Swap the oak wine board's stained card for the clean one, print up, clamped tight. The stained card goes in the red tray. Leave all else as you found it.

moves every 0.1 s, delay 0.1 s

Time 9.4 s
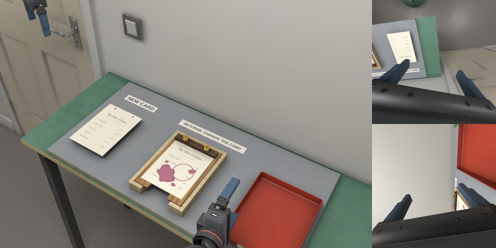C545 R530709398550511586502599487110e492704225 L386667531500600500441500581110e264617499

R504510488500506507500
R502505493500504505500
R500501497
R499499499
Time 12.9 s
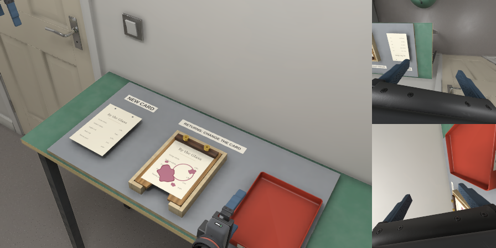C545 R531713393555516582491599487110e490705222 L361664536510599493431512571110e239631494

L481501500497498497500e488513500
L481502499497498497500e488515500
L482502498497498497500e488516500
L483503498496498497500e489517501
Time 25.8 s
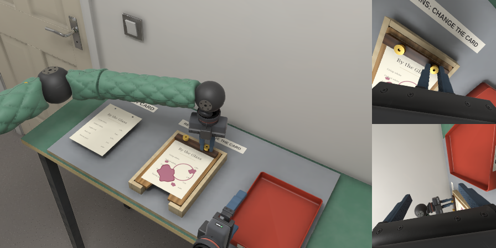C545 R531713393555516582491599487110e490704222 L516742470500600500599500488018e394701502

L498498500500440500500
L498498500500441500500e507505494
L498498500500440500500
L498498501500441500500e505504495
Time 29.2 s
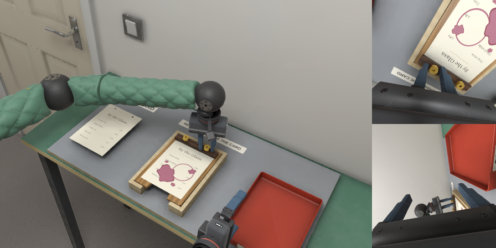C545 R531713393555516582491599487110e490705222 L516742470500600500402499522027e395707501

L498498500500560500500e503495497
L498499500499559500500
L499498500499559500500
L499499500500559500500e506498495
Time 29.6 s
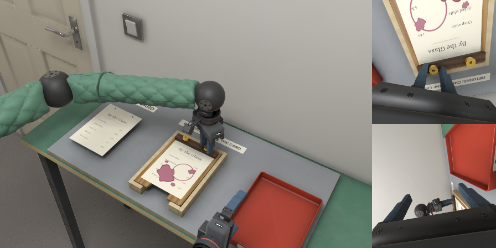C545 R531713393555516582491599487110e490705222 L516741470500600500461500592027e395705502

L499498500500559499500
L498498500500558500500
L498498500500559500500e507497495
L499498499500559500500
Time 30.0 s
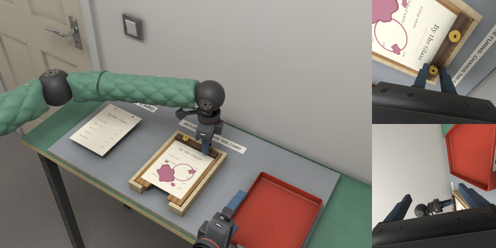C545 R531713393555516582491599487110e490705222 L516742470500600500542500591027e394704502

L499498500500558499500
L498499500500558500500e504498496
L498499501500559500500
L499498500500559500500
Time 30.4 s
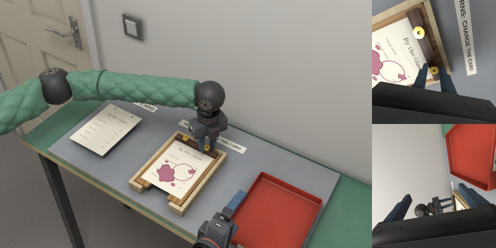C545 R531713393555516582491599487110e490705222 L516742470500600500595500530027e394702502

L499498499500559500500e505499495
L499498500500559499500
L498498500500560499500
L498499500500559500500e506500495
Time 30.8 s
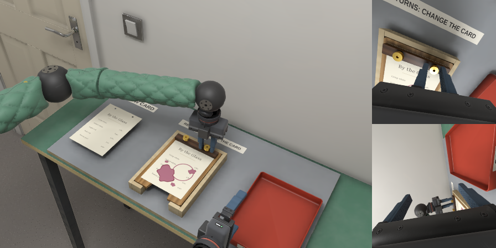C545 R531713393555516582491599487110e490705222 L516741470500600500586500450027e394700502

L498498500500557500500
L499498501500547500500
L498499500500533500500
L499498500500518500500
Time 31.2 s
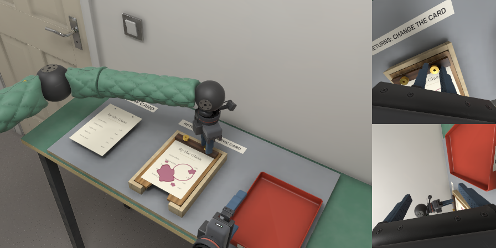C545 R531713393555516582491599487110e490705222 L516741470500600500532500405027e394699502

hold
hold
L498499500500500500473
hold
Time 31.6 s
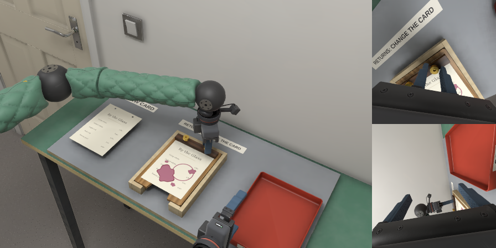C545 R531713393555516582491599487110e490705222 L516741470500600500510500401027e394699502

hold
hold
L499498500500498499500
L499498500500489499500e507500495
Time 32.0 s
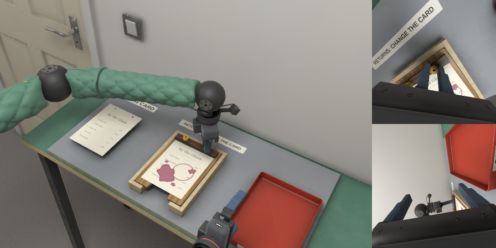C545 R531713393555516582491599487110e490705222 L516742470499600500510500401019e394700502

L499498500500477500500
L498498500500461500500
L498498500500449500500e505506495
L498498500500441500500
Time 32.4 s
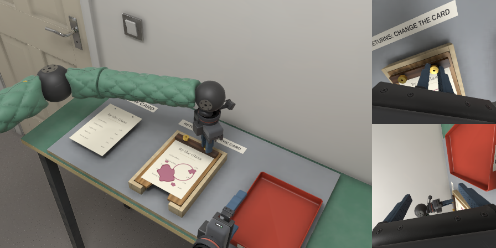C545 R531713393555516582491599487110e490705222 L516742470500600500548500412019e394700502

L499498500500440500500e507503494
L499498500500440500500
L499498500500442500500
L498498500500441500500e506504495
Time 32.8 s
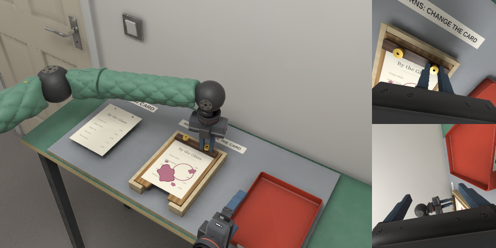C545 R531713393555516582491599487110e490704222 L516742470500600500597500477019e394700502

L498498500500440500500
L498498500500440500500
L498498500500441500500
L498498500500441500500e507505494
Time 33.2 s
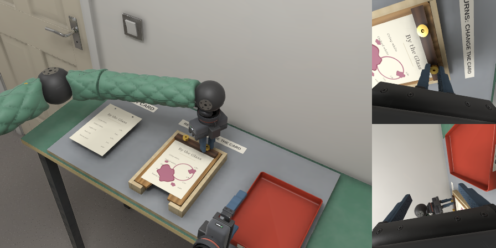C545 R531713393555516582491599487110e490705222 L516742470500600500582500557019e394702502

L498498500500441500500
L498498500500440500500
L498498500500441500500e507506494
L498498500500440500500
